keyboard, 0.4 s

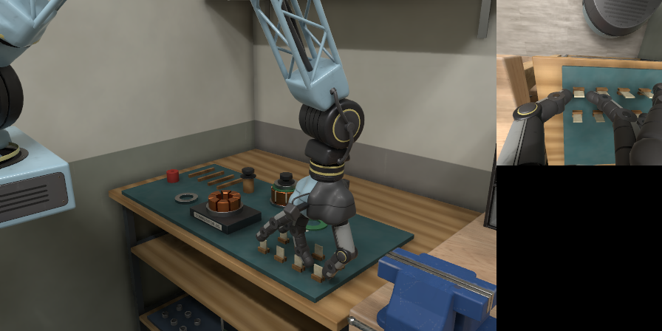R 121 446 745, -4 100 4, -67 -6 74, 25, tips 0 -25 176, 30 124 157, 0 23 178, -30 123 159. Camera 497, -1 32 95, 100 3 0

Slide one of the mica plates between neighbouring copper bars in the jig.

> x10 thumb 0 5 0 middle 0 -5 0
